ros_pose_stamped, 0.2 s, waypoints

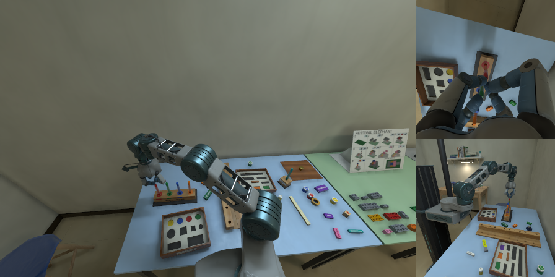R 491 408 937, 0 1 -100, 85 -53 0, 0, tips 0 -8 157, 21 0 124, 0 9 157, -21 0 125. Base. Camera 26 157 1569, 79 -6 -61, -8 -100 0
pose: {position: {x: 0.4907, y: 0.4083, z: 0.9367}, orientation: {x: -0.876, y: -0.483, z: -0.001, w: 0.002}}
gripper: {position: 0.0000}
thumb: {thumb_x: 0.0000, thumb_y: -0.0084, thumb_z: 0.1566}
index: {index_x: 0.0209, index_y: 0.0000, index_z: 0.1242}
middle: {middle_x: 0.0000, middle_y: 0.0088, middle_z: 0.1567}
ring: {ring_x: -0.0206, ring_y: 0.0000, ring_z: 0.1245}
base: {forward: 0.0000, left: 0.0000, turn_left: 0.000}

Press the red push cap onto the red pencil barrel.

pose: {position: {x: 0.4907, y: 0.4081, z: 0.9375}, orientation: {x: -0.876, y: -0.483, z: -0.001, w: 0.002}}
thumb: {thumb_x: 0.0000, thumb_y: -0.0077, thumb_z: 0.1562}
index: {index_x: 0.0212, index_y: 0.0000, index_z: 0.1246}
middle: {middle_x: 0.0000, middle_y: 0.0078, middle_z: 0.1561}
ring: {ring_x: -0.0212, ring_y: 0.0000, ring_z: 0.1249}
